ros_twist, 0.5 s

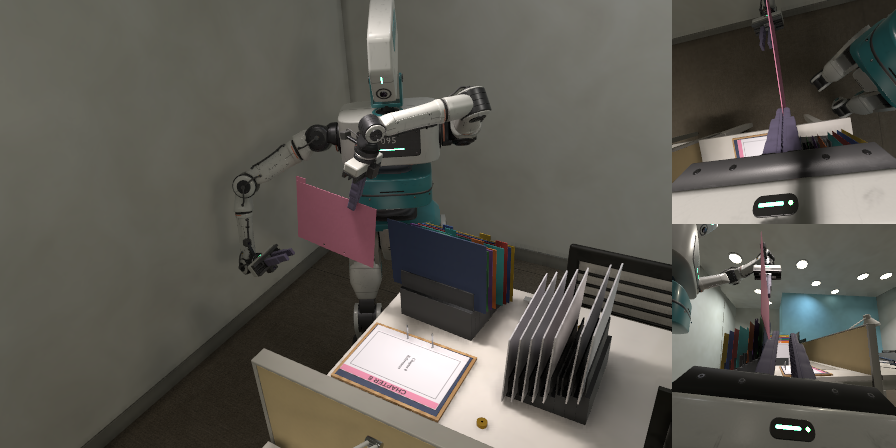R 313 -351 890, 49 73 48, 86 -50 -13, 20. L 398 -104 1114, -13 -29 -95, -87 50 -4, 0. Base. Camera 1846 84 1891, -86 -15 -50, -11 99 -11

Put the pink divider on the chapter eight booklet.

right_twist: {linear: {x: -0.029, y: 0.032, z: 0.023}, angular: {x: -0.22, y: -0.15, z: 0.04}}
right_gripper: {position: 0.020}
left_twist: {linear: {x: 0.026, y: -0.027, z: -0.092}, angular: {x: 0.22, y: -0.03, z: 0.06}}
left_gripper: {position: 0.000}
cmd_vel: {linear: {x: 0.000, y: 0.000}, angular: {z: 0.000}}
